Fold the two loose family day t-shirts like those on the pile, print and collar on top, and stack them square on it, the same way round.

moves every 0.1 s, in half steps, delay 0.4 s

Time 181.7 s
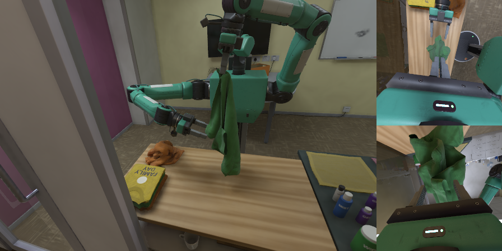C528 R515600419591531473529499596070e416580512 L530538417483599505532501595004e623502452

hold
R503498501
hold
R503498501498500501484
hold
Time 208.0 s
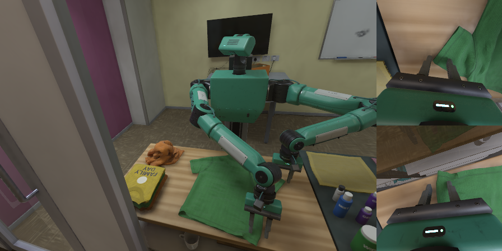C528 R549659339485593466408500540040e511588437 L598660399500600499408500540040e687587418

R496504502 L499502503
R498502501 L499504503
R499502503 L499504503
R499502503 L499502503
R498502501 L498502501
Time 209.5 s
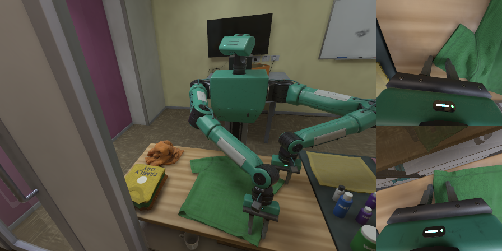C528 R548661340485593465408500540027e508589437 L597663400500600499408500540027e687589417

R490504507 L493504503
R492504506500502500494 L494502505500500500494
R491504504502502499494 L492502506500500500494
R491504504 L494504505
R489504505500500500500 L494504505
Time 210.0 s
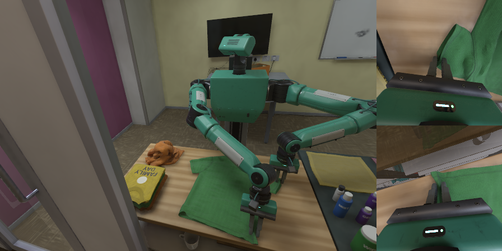C528 R546661341485592465408500540012e506589437 L596664401500600499408500540013e686589416

R489504505 L494502505
hold
hold
R497502504
hold
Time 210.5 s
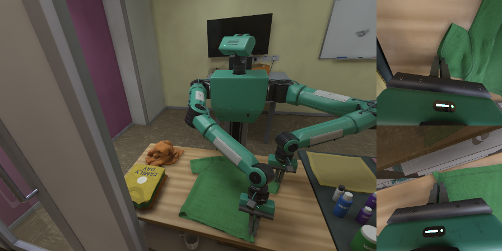C528 R545661342485592465408500540005e504588437 L594664401499600499408500540005e684589416

hold
L503498501
R498500505 L507492501501500497500
R501500506 L511490499
R502498504 L513488498
R504496503502498499500 L515490499
R505496502 L517494499
R506494499500500500500 L519496498
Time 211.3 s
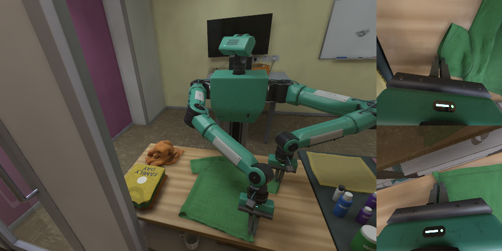C528 R545661342485593465408500540005e504588437 L595663401500600500408500540005e685589416

R508494498 L520496500
L512496501
hold
hold
hold
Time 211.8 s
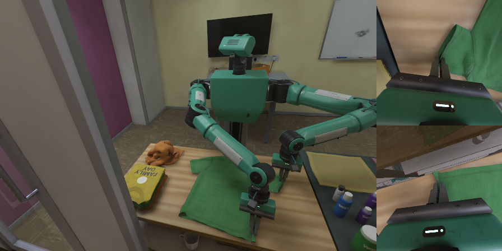C528 R546661341485593466408500540005e506588437 L600662400501600500408500540005e690588419

hold
R497490504 L492478506
R495484504 L483458510
R494484505 L475452512
R494486505 L475456512
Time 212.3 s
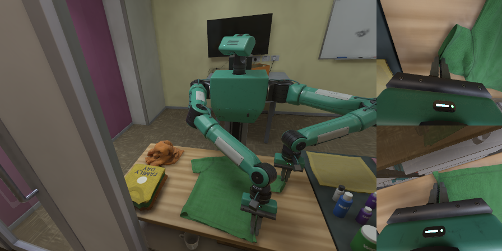C528 R547661341485593466408500540005e506588437 L601661400501600500408501540005e690588419

R494488505 L473462513
R494488505 L471468514
R492490506498500496500 L467476515499500503500
R492492506497498493500 L466478516495500504500e479488488
R492492506497496493500 L463480520493500503500e473486486
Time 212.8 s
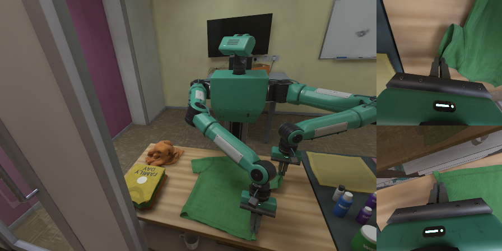C528 R546658342485593466408500540005e504586437 L596651402501600500408501540005e686584417

R492492506497496493500 L460482519493500503500
R492492506496496491500 L458484520493500503500
R490494507496496491500 L457484521493500503500
R490494507497496493500 L455488521493500503500
R492494506497498493500 L457490521495500503500
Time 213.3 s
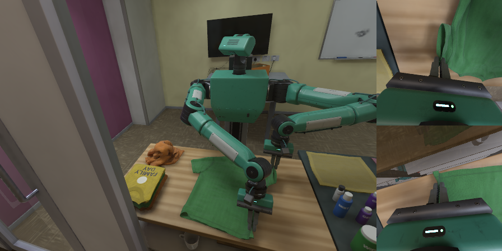C528 R544656343490593464408505538005e498584438 L587645406498600496408500540005e679581413

R490496507497498493500 L458492520495500503500
R492498506496496491500 L458494520492500502500
R489498505496496491500 L458498520493500499500
R490498507495496489500 L458500520494498496500e443490483
R490500507495494489500 L460504519494498496500e444490484
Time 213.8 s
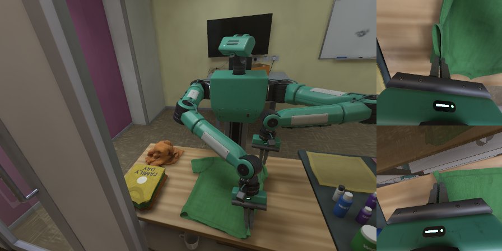C528 R542655344498592460407513535005e489583440 L575642411495599490408500540005e669579408

R492500506495494489500 L460506519494500496500
R492498506495496489500 L463510520493500494500
R492498506495496489500 L463512520493498494500
R492500506495494489500 L460512519493498494500
R491500504495496489500 L462514518493498494500
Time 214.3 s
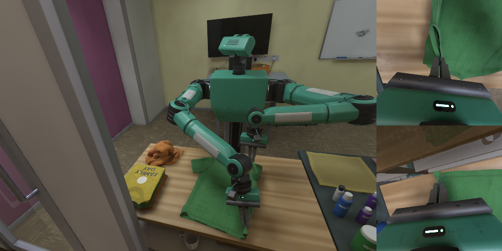C528 R539655345509589456407524529005e481585442 L563643416498599483408505539005e654577404

R492500506497496488500 L464516517496498495500
R492500506495494489500 L468516517496500495500
R492502506494494487500 L467518515493500494500
R492504506493494486500 L467524515493498494500
R492504506495494485500 L470530516493498494500
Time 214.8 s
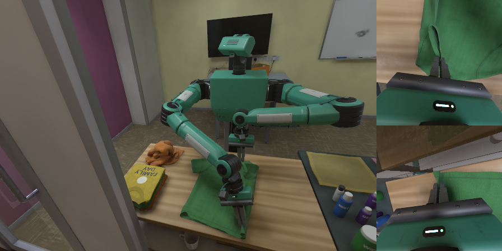C528 R537655345520586453409535524005e473588445 L553647421503597477408512537005e637578402

R492504506495494485500 L472534515492498493500
R494506505493494486500 L473536513494498492500
R494506505494494487500 L475536512495498494500
R495504504496496491500 L486522509
hold
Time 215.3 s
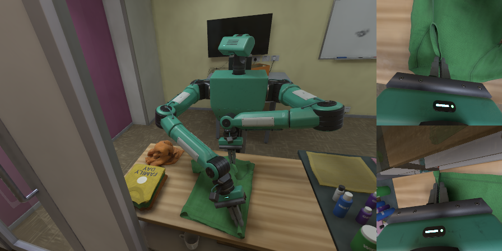C528 R535657346532581451413546518005e465594449 L545654424509596472408519535005e621581402

hold
L501498502
hold
hold
hold
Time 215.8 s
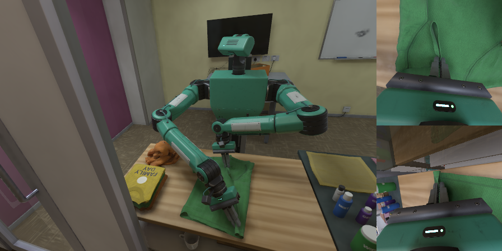C528 R533658347541576449417554513005e461598452 L541660426513594469409523533005e614584403

R503500501
hold
hold
hold
R498498505 L495500504499500498500
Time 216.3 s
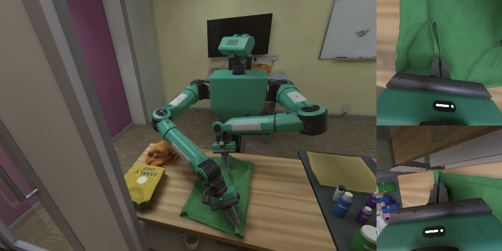C528 R533658347541576449417554513005e461598452 L540660426513594469409523533005e614584403

R496498506499500503507 L493500508499500498506
R495498504 L493500508
R497496504500500500510 L497498504500500500517
R499494503 L499494503
R498492505 L497490504
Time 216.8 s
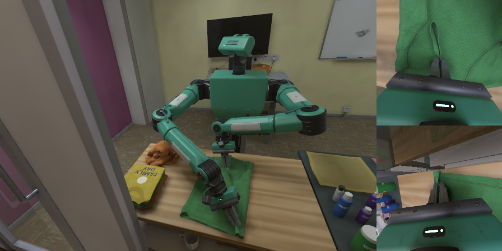C528 R533659347540576449416553513012e461598452 L539660427513594469409524533005e612584403

R491484509502502504500 L490482507503500501500
R483476515504504509504 L481472511507500501504
R473468522505504511500 L476462511509500500500
R464464528504504509500 L480458509509502500500
R456462529506504508500 L493460503508502503500
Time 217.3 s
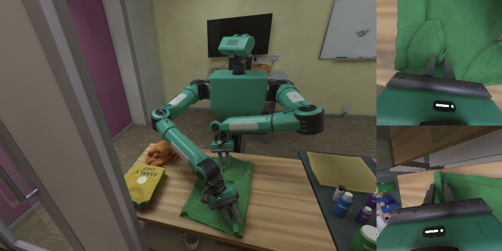C528 R531657348539577449416552514022e460596452 L538658428513594470409523533022e611583403

R454464533509504509504 L506464495503502507504
R446464536511504510500e473462522 L519464484502500508500
R439462540511504510500 L527464478502502508500
R433460545511504510500 L533464471502502508500
R430460549511502510504 L538464464502502508504
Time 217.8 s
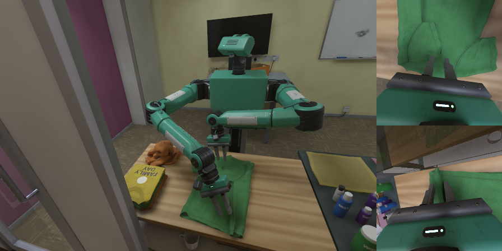C528 R521648355530582452412544520030e452587457 L534648428510597476409519536030e612579403

R428460549512502507500 L541464461502502508500
R426462550511504508500 L540468459502500508500
R430466553511504510500 L539470455501500506500
R435468555511504510504e473472537 L535472452501502506504
R443470553511504510500 L530476451503502507500
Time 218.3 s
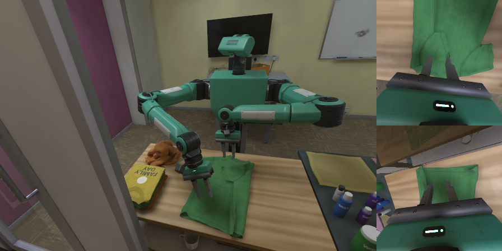C528 R502638367521589460410533527034e441577467 L543639420503598478408511538034e629575402

R452476554513504509500 L523482451503502507500
R464484550513504509500 L514486454501502506500
R476488551511504508500 L503490454499500507500e521500503
R488494559512502507500 L489494450496500506500
R497498568513500505503 L476498445493500503503
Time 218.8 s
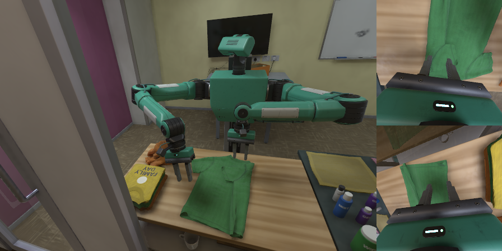C528 R485630382512595469408522533038e433570479 L552632406496598481408504539038e646575403

R505502582515500504500e483490530 L458500436491500504500
R510502595515502504500e481490535 L448498427491500504500
R514500604513502505500e481490540 L441498422491500504500
R517504607513500505500e484494536 L434498421491500504500
R519504602515500504500e486496531 L431498424491500504500
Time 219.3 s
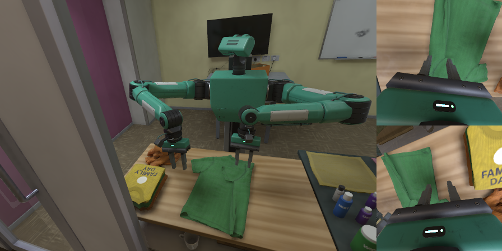C528 R482629399506598481408513537041e428567488 L547631391491597477408501540041e645575403

R520504594515502504500e490498525 L431500433489500505500
R519504577515502504500e493500514 L434500449489500505500
R518506562515500504500e499498503 L438498467491500504500
R515506546 L440500482
R516510534 L438506494496500502500
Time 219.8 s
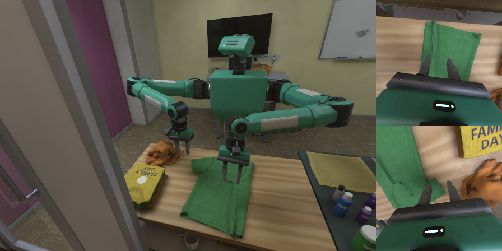C528 R486630426501600493408504540041e423565498 L529631370488594470408501540041e628577402

R517512527 L431510504
R520516524 L426516508
R521518521 L426520511
R522522518 L426522511
R520524515 L432524510
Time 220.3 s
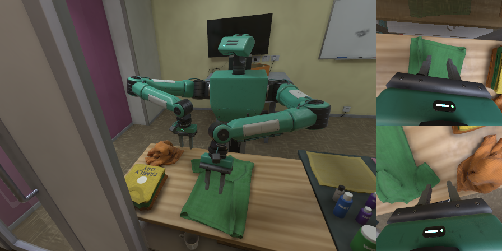C528 R490633438499600499408500540041e422565501 L510633365486593466408501540041e610579404

R517526512 L441528510
R513526509 L455530508
R512528506e505508487 L469530506
R508532503e505508487 L486532502
R507536501 L496534500
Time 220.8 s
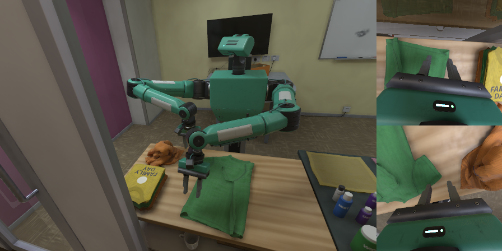C528 R494640442500600499408500540041e423568498 L491640367486593466408501540041e589584411

R504540500 L497538499
R503544501 L497544499
R503550501 L500548500
R503548501 L501546502
R503528501 L503528501
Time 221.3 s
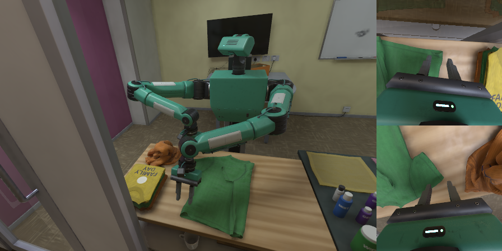C528 R496650443499600499408500540041e423571495 L485650368486593465408501540041e583590414

R503508501500500500500
hold
hold
hold
hold
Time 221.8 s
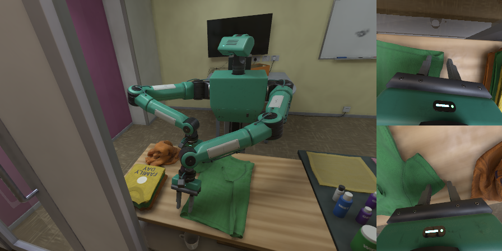C528 R496660443500600500408500540041e424576493 L485659367486593465408501540041e581595415

L504498503
R504496498 L505498502
hold
R503498501
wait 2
L504500505
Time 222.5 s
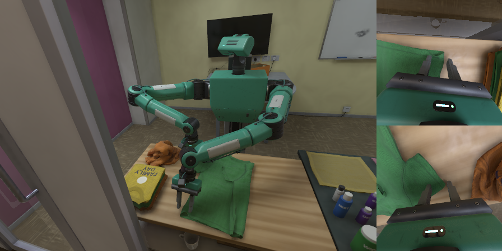C528 R496659442500600500408500540041e424576492 L485659367486593465408501540041e582595415

R504500503 L504504509
R504502505 L504506509
R502504504 L504504505
R501504502 L503504501
R503502501 L502502499
R503502501 L502502499
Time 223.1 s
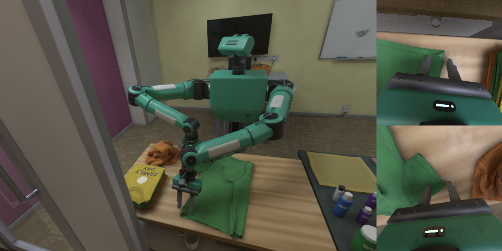C528 R496660443500600500408500540041e424576492 L486660368486593465408501540041e582595414

R503502501 L503502501
R501504502 L503502501
R501504502 L502502499
R503502501 L502502499
R503502501 L502502499
